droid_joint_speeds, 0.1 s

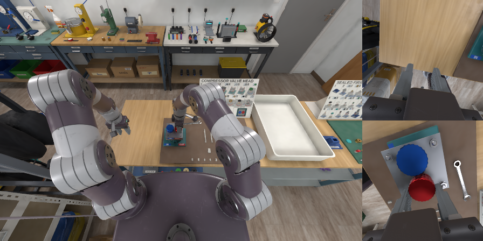R joints -26 38 30 77 1 36 -58, 458 9 148, -1 1 -100, 99 -11 -1, 49. L joints 22 15 31 103 1 29 -21, 388 319 216, 2 0 -100, 4 -100 0, 37. Torso joints 856. Base. Head 0 55. Camera 15 1 861, 57 0 -82, 0 -100 0

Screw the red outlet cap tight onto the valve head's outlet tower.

[-0.03, -0.05, 0.04, 0.06, 0.04, -0.08, 1.82, 0.58, 0.00, 0.00, 0.00, 0.00, 0.00, 0.00, 0.00, 0.60, 0.000, 0.000, 0.000, 0.00, 0.00, 0.00]
